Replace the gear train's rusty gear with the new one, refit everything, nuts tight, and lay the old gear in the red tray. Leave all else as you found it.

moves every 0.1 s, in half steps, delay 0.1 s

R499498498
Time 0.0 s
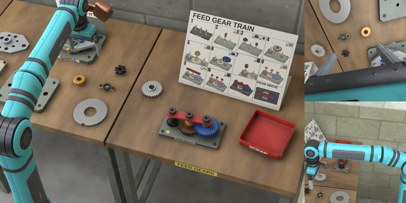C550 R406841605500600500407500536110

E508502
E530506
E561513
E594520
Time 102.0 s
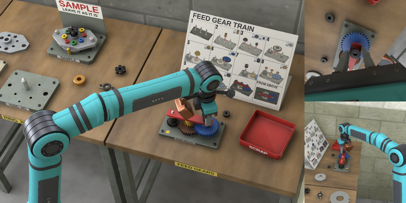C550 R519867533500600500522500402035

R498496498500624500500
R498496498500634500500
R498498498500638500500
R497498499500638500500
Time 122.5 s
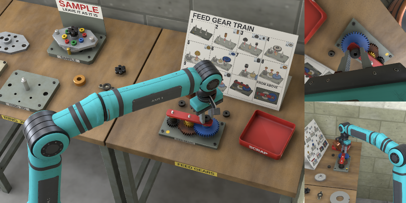C550 R519866533500600500421500439027

R497496500500362500500
R497496499500362500500
R497496499500368500500
R496496499500408500500
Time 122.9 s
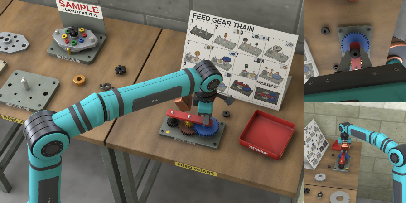C550 R519866533500600500492500400027

R496496500500452500500
hold
hold
hold
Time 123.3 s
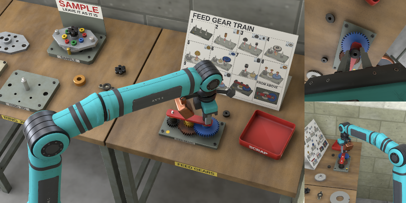C550 R519866533500600500523500403027

R496496499500500500510
R496496499500500500508
hold
R498498500
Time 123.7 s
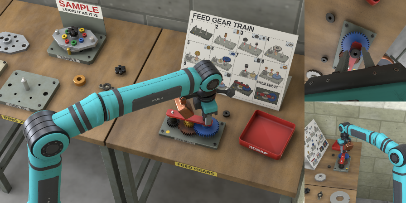C550 R519866533500600500523500403035

R498498500500508500500
R498498500500548500500
R498496498500592500500
R498496498500624500500
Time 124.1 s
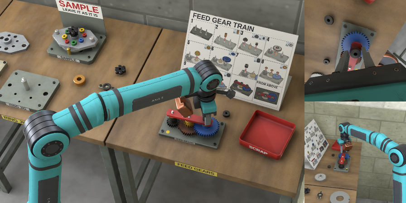C550 R519866533500600500508500400035

R498498498500636500500
R498498498500638500500
R497498499500638500500
R497496500500638500500
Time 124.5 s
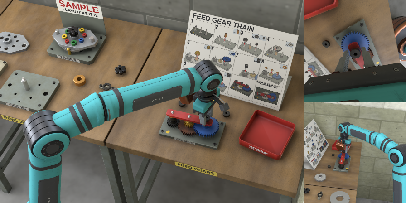C550 R519866533500600500434500425035

R497496500500638500500
R498496499501638498500
R496498499501638498500
R496498498500638498500
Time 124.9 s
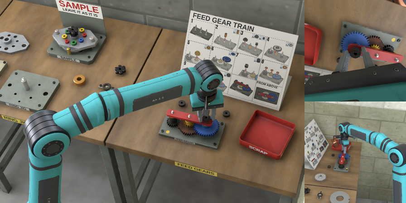C550 R519866533500600500400500499035

R498496498500638500500
R497496499500638500500
R497496499500640500500
R497498500500640500500
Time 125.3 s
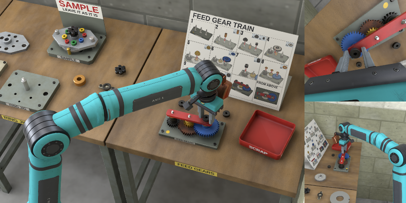C550 R519866533500600500432500573035

R498496499500638500500
R498498499498638499500
R498496500498638500500
R496498500498638500500
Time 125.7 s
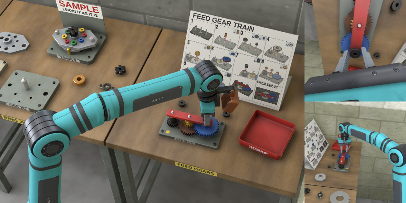C550 R519866533500600500510500600035

R498496498500638500500
R497496499500638500500
R497496500500638500500
R497498500499638499500
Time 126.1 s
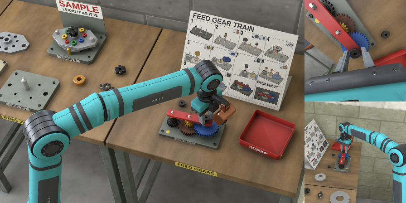C550 R519866533500600500580500560035

R498498499498638499500
R498496499500638500500
R498496498500638500500
R498496498500638500500
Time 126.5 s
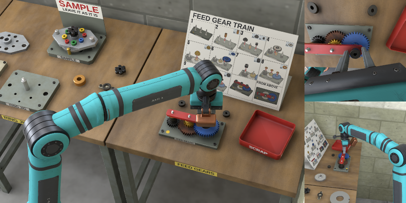C550 R519866533500600500598500481035

R497498499500632500500
R497498499500592500500
R497498500500548500500
hold
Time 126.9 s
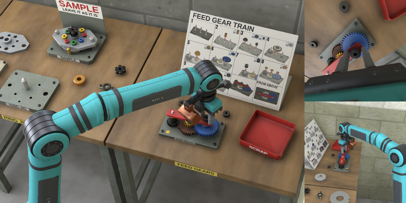C550 R519866533500600500563500422035

R498496499500502500489
hold
hold
hold
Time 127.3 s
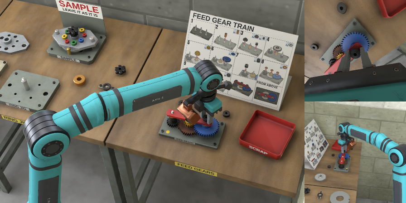C550 R519866533500600500561500420027

R496496499500492500500
R496496499500454500495
R496496499500410500500
R496496499501378501500
R497496500500364500500
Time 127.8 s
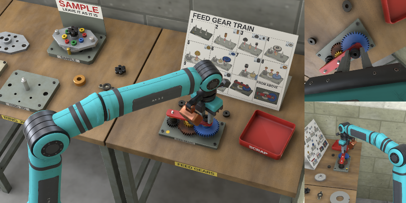C550 R519866533500600500577500436027

R497496499500360500500
R498496499500360500500
R498496498500362500500
R498496500500362500500
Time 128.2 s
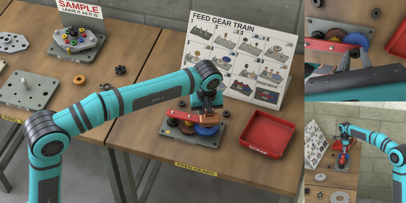C550 R519866533500600500599500514027

R498496499500362500500
R498496499500362500500
R499496499503362500500
R497496499502362499500
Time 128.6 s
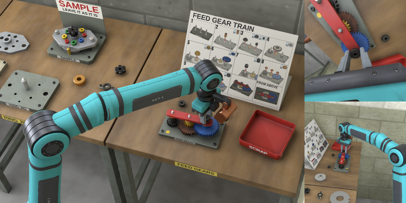C550 R519866533500600499556501583027

R497496499502362499500
R498496500502360500500
R498496500500360500500
R498496500500362500500
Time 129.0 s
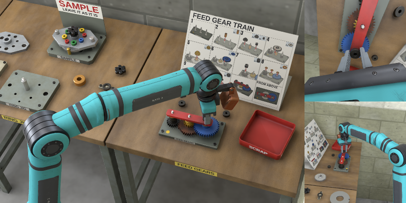C550 R519866533500600500477500597027

R498496499502362501500
R497496500502362501500
R497496500501362502500
R497496499502362499500
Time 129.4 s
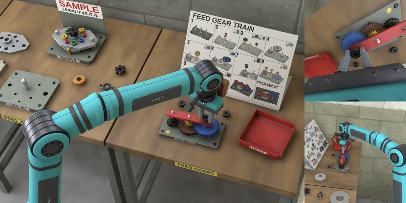C550 R519866533500600500412500548027

R498496501502362499500
R498496500500360500500
R498496500500360500500
R498496499500362500500
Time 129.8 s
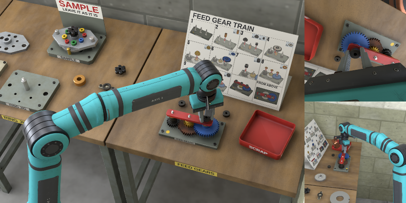C550 R519866533500600500406500467027

R497496501500362500500
R497496500500362500500
R497496499500362500500
R497496499500368500500
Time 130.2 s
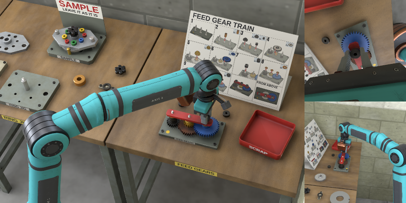C550 R519866533500600500462500408027

R498496498500408500500
R498496500500452500500
hold
hold
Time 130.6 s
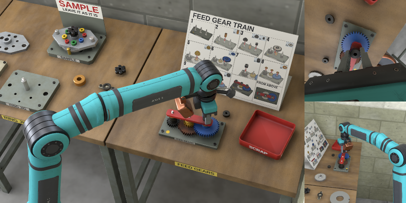C550 R519866533500600500521500402027

hold
R498496500500500500510
R498496500500500500508
hold
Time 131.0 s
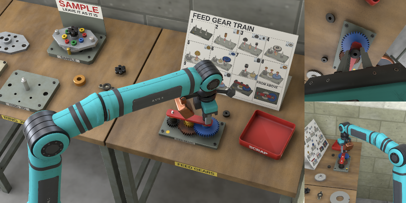C550 R519866533500600500523500403037

hold
R496498499500508500500
R496498499500546500500
R496498499500590500500
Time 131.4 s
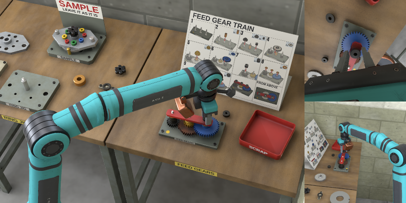C550 R519866533500600500520500402035

R498496498500624500500
R498496498500636500500
R498496498500638500500
R497498499500638500500
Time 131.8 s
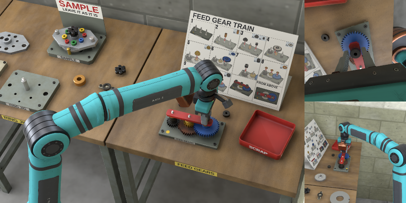C550 R519866533500600500451500413035

R497498500500636500500
R499498499500636500500
R498496499500638500500
R496496499500638500500
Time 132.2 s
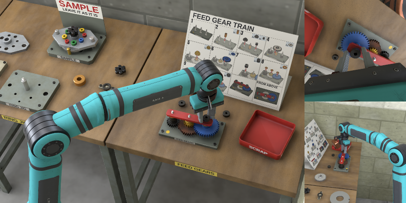C550 R519866533499600500403499477035

R496496499500638498500
R496498498500638498500
R498496499499638498500
R499496498500636500500
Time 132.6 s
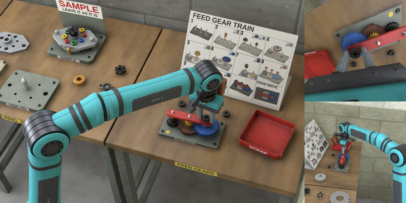C550 R519866533500600500418500557035

R499496498500636500500
R498498499500638500500
R496498498500638500500
R496498499500638500500
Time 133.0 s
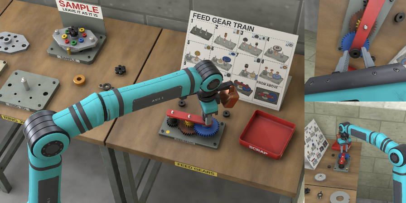C550 R519866533500600500487500599035

R498496500500636500500
R498496500498638500500
R497496499498638501500
R497498499500638500500
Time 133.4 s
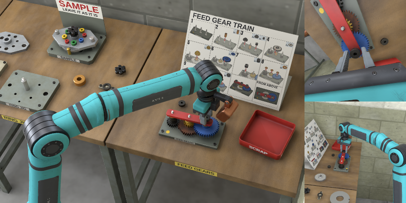C550 R519866533500600500564500577035

R497498500500636500500
R498496499500630500500
R498496499500592500500
hold
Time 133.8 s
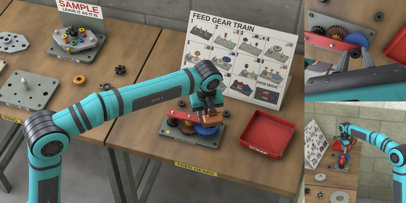C550 R519866533500600500600500507035

hold
R498498498500502500489
hold
hold
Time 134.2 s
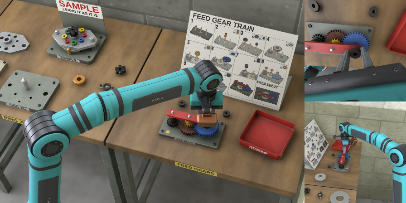C550 R519866533500600500600500495027

hold
R498498498500492500500
R498496498500454500495
R498496498500410500500
R498496498500378500500
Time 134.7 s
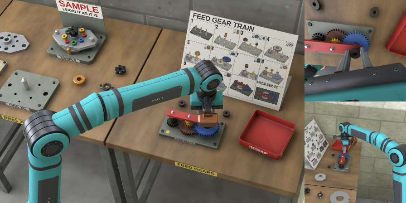C550 R519866533500600500600500503027

R498496500500366500500
R498496499500362500500
R498496499499362497500
R499496499500362497500
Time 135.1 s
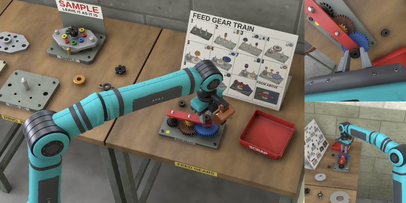C550 R519866533499600500570500571027

R499496498502362499500
R497494499500362500500
R498494500500362500500
R498494500502364498500
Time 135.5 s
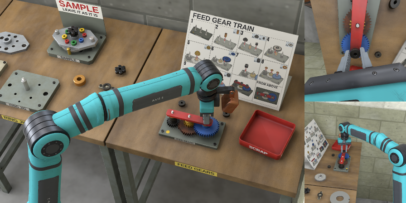C550 R519866533500600500495500600027

R498494499502364501500
R498494499503362499500
R498494499500362500500
R497496500500362500500
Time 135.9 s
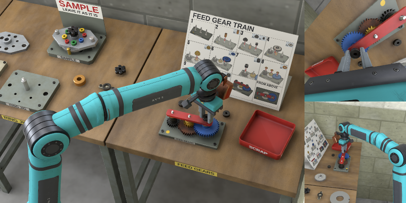C550 R519865533500600500423500564027

R497496499500362500500
R498496499500362500500
R498496500500362500500
R498496500500364500500
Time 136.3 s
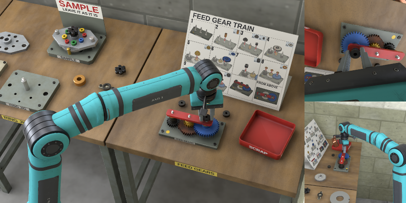C550 R519865533500600500401500485027

R498496499500364500500
R498496499500362500500
R497496500500362500500
R497496499500362500500
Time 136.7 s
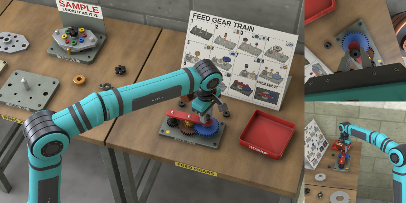C550 R519865533500600500444500417027

R497496499500370500500
R498496498500408500500
hold
hold
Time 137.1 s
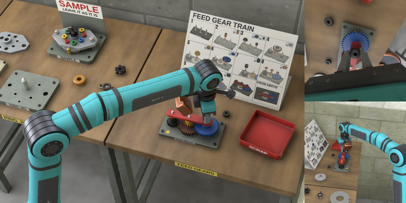C550 R519865533500600501517500401027

hold
hold
R496490499
R499482496
R507472485500504500500
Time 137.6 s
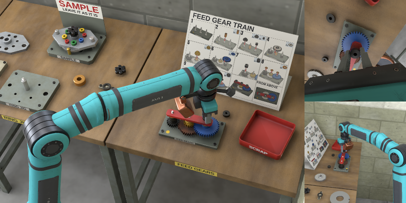C550 R519865533500600500522500403027

R519468470500508500500
R537474447500514500500
R551484425500518500500
R562496408500522500500
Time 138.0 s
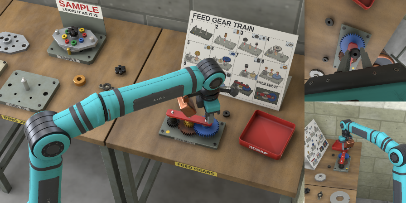C550 R522860529500600500518500402027

R568506401498522500500
R566528405498522500500
R558554417498522500500
R540584440500524498500
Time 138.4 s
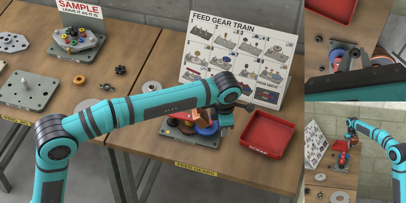C550 R534862513499600500506500400027

R523604465500524498500
R506600484500522498500
R500586496498522500500
R498560498500518500500
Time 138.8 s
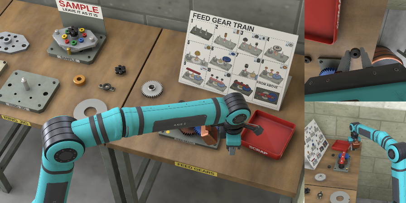C550 R539878505500600500492500400027

R498538500500514500500
R498518498500508500500
hold
R498498500500502500500
